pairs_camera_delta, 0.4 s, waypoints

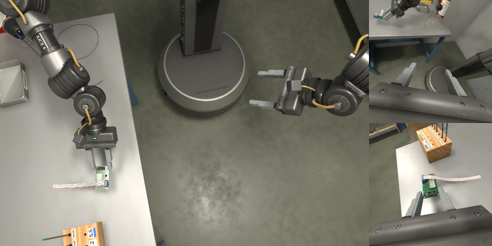R -252 130 896, 3 91 42, -100 4 -2, 39. L 197 -90 780, -71 -14 69, 31 -94 13, 70. Camera 961, 0 -28 -96

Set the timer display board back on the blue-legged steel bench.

R: position x=+1 y=+11 z=+42 rotation rx=-0.2 ry=+0.0 rz=-0.2 grip=-39 | L: position x=+0 y=+0 z=+0 rotation rx=+0.1 ry=+0.1 rz=+0.0
